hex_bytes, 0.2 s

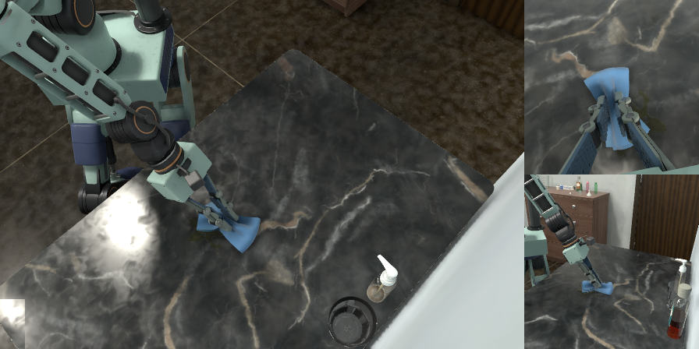R -118 821 336, 45 85 -27, -50 -1 -87, 12. Camera 849, -5 88 47, 100 5 0

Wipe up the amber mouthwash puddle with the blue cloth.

718851773800800800E95
